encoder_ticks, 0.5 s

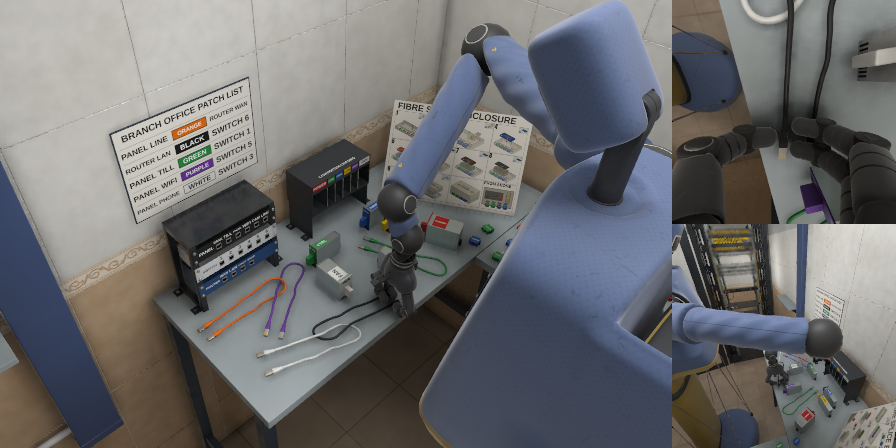R joints 91 32 -130 130 -60 -29 -165, 497 -165 12, 11 -3 -99, 97 -22 11, 15, tips 0 -20 159, 15 18 160, -15 18 160. Torso joints 896. Base. Camera -125 637 1205, 54 -51 -67, -69 -73 1
3087,2411,570,3529,1370,1714,169,15,0,-20,159,15,18,160,-15,18,160,896,0,0,2048

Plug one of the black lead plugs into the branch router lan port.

3081,2408,562,3521,1383,1707,161,15,0,-19,159,15,18,160,-15,18,160,896,0,0,2048
